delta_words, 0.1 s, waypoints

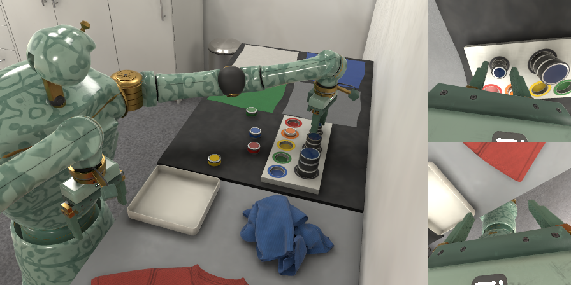R -245 640 577, 0 100 0, -60 0 -80, 110. L 327 727 1034, 0 100 0, -60 0 -80, 44. Base. Camera 1553, 0 61 79, 100 0 0

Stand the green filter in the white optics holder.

R up 1 tipaway 0 L left 18 up 26 away 12 tipaway 0 open 4 B500500500
